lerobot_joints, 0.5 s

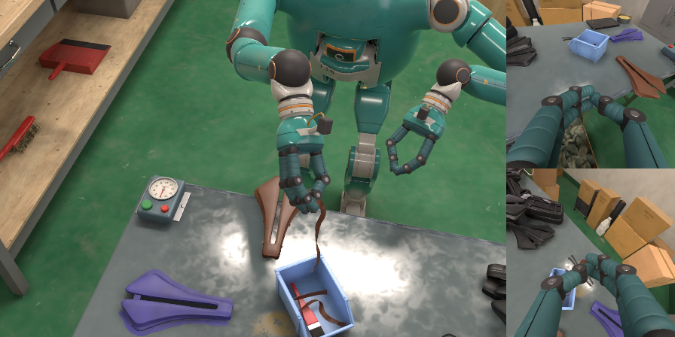R joints 123 24 -29 44 41 -66 74, 825 18 332, 78 33 -54, 58 -70 42, 0, tips 0 -2 145, 12 1 147, -12 2 146. L joints 60 70 -15 138 49 -72 135, 538 170 148, 74 -35 -58, -42 -91 0, 0, tips 0 7 144, 12 -3 146, -12 -3 146. Torso joints 324. Camera 1410 85 1089, -63 -18 -75, -25 97 -2
{"right_j1.pos": 122.6, "right_j2.pos": 23.8, "right_j3.pos": -29.1, "right_j4.pos": 44.2, "right_j5.pos": 40.8, "right_j6.pos": -65.8, "right_j7.pos": 73.6, "right_grip.pos": 0, "right_thumb_x.pos": 0.0, "right_thumb_y.pos": -2.0, "right_thumb_z.pos": 144.6, "right_index_x.pos": 11.5, "right_index_y.pos": 0.9, "right_index_z.pos": 146.9, "right_middle_x.pos": -11.5, "right_middle_y.pos": 2.5, "right_middle_z.pos": 146.2, "left_j1.pos": 59.5, "left_j2.pos": 70.4, "left_j3.pos": -14.8, "left_j4.pos": 138.3, "left_j5.pos": 48.5, "left_j6.pos": -71.9, "left_j7.pos": 134.9, "left_grip.pos": 0, "left_thumb_x.pos": 0.0, "left_thumb_y.pos": 7.0, "left_thumb_z.pos": 143.9, "left_index_x.pos": 11.5, "left_index_y.pos": -2.6, "left_index_z.pos": 145.8, "left_middle_x.pos": -11.5, "left_middle_y.pos": -2.7, "left_middle_z.pos": 146.0, "t1.pos": 324.0}

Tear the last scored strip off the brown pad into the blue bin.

{"right_j1.pos": 122.6, "right_j2.pos": 23.7, "right_j3.pos": -29.1, "right_j4.pos": 44.2, "right_j5.pos": 40.8, "right_j6.pos": -65.9, "right_j7.pos": 73.7, "right_grip.pos": 0, "right_thumb_x.pos": 0.0, "right_thumb_y.pos": 26.5, "right_thumb_z.pos": 124.4, "right_index_x.pos": 11.5, "right_index_y.pos": -22.4, "right_index_z.pos": 132.1, "right_middle_x.pos": -11.5, "right_middle_y.pos": -20.3, "right_middle_z.pos": 132.4, "left_j1.pos": 59.5, "left_j2.pos": 70.4, "left_j3.pos": -14.8, "left_j4.pos": 138.3, "left_j5.pos": 48.5, "left_j6.pos": -71.9, "left_j7.pos": 134.9, "left_grip.pos": 0, "left_thumb_x.pos": 0.0, "left_thumb_y.pos": 5.9, "left_thumb_z.pos": 143.9, "left_index_x.pos": 11.5, "left_index_y.pos": -1.6, "left_index_z.pos": 145.8, "left_middle_x.pos": -11.5, "left_middle_y.pos": -2.2, "left_middle_z.pos": 145.9, "t1.pos": 324.0}
